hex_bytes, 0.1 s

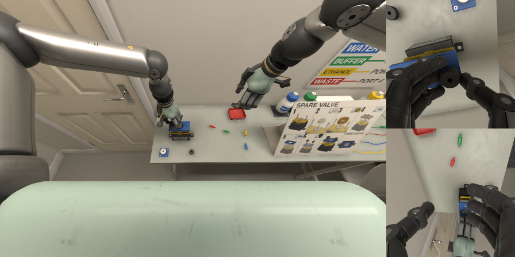R 175 365 344, -24 95 19, -3 19 -98, 44, tips 0 -32 145, 23 30 146, 0 30 146, -23 30 146. L -109 538 340, 0 100 0, -95 0 30, 23, tips 0 20 145, 23 -14 146, 0 -20 147, -23 -14 145. Base. Head 0 60. Camera 679, 0 87 50, 100 0 0

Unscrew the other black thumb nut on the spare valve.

7FB8037FE800800800A508008008008008008008008008008008008008058038017F77F855DF168007C87F280081F7FA8008237F78008257FA800800800800800
